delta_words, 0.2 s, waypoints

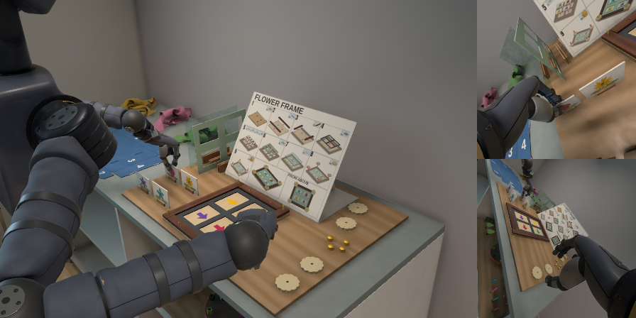R 8 541 691, 17 91 37, 0 -38 93, 48, tips 15 15 125, 23 78 126, 6 78 125, -10 40 66, -21 39 60. L -265 680 1343, 1 100 0, -76 1 -65, 0, tips 15 -37 125, 24 -52 126, 6 -53 126, -10 -40 66, -21 -39 60. Base. Camera 748, -2 44 90, 100 5 0

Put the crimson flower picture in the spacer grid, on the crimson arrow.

R right 0t500500500i500500500m500499500r500500500l500500500 L up 3t501489495i498506497m500504497r500500497l501500497 B500500500
